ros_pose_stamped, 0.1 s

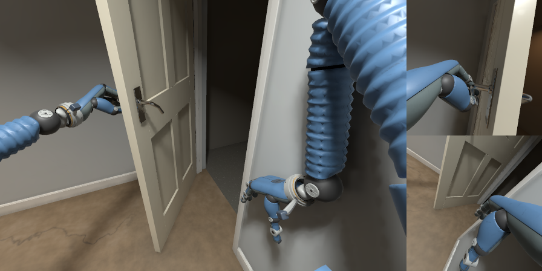R 431 -418 658, 0 0 -100, 100 0 0, 154, tips 26 -17 196, 37 167 199, 7 168 200, -22 168 194. L 956 -40 971, 22 -84 -50, -83 10 -54, 3, tips 26 -65 195, 36 -91 201, 7 -97 200, -22 -86 194. Head -23 29. Camera 103 -38 1268, 80 -34 -50, -40 -92 0
right_pose: {position: {x: 0.4306, y: -0.4177, z: 0.6575}, orientation: {x: -0.707, y: -0.707, z: 0.000, w: 0.001}}
right_gripper: {position: 0.1536}
right_thumb: {thumb_x: 0.0263, thumb_y: -0.0173, thumb_z: 0.1964}
right_index: {index_x: 0.0371, index_y: 0.1670, index_z: 0.1985}
right_middle: {middle_x: 0.0070, middle_y: 0.1678, middle_z: 0.1996}
right_ring: {ring_x: -0.0221, ring_y: 0.1684, ring_z: 0.1937}
left_pose: {position: {x: 0.9562, y: -0.0403, z: 0.9707}, orientation: {x: 0.472, y: -0.726, z: 0.475, w: 0.156}}
left_gripper: {position: 0.0029}
left_thumb: {thumb_x: 0.0258, thumb_y: -0.0649, thumb_z: 0.1950}
left_index: {index_x: 0.0364, index_y: -0.0906, index_z: 0.2011}
left_middle: {middle_x: 0.0069, middle_y: -0.0966, middle_z: 0.2004}
left_ring: {ring_x: -0.0217, ring_y: -0.0858, ring_z: 0.1938}
head: {pan: -0.408, tilt: 0.512}

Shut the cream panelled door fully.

right_pose: {position: {x: 0.4307, y: -0.4177, z: 0.6575}, orientation: {x: -0.707, y: -0.707, z: 0.000, w: 0.001}}
left_pose: {position: {x: 0.9506, y: -0.0433, z: 0.9661}, orientation: {x: 0.480, y: -0.722, z: 0.473, w: 0.154}}
left_gripper: {position: 0.0000}
left_thumb: {thumb_x: 0.0315, thumb_y: -0.0869, thumb_z: 0.1860}
left_index: {index_x: 0.0354, index_y: -0.0671, index_z: 0.1920}
left_middle: {middle_x: 0.0078, middle_y: -0.0839, middle_z: 0.1953}
left_ring: {ring_x: -0.0217, ring_y: -0.0860, ring_z: 0.1938}
